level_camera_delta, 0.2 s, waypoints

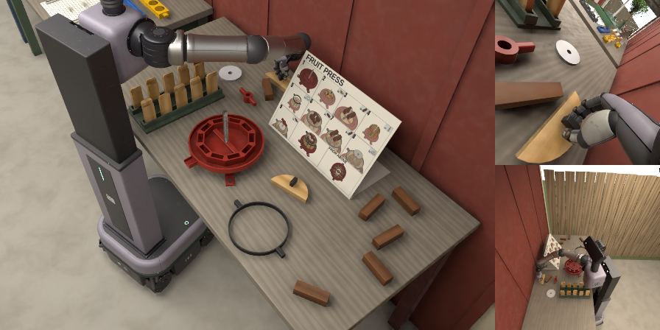R 138 1207 1471, 9 99 -11, -62 14 77, 16, tips 13 24 105, 20 52 106, 5 53 105, -9 33 56. Base. Camera 1245, 0 77 64, 100 0 0

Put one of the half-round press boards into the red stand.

R500500500500500500490t500505500i500494500m500494500r500500500 B500500500
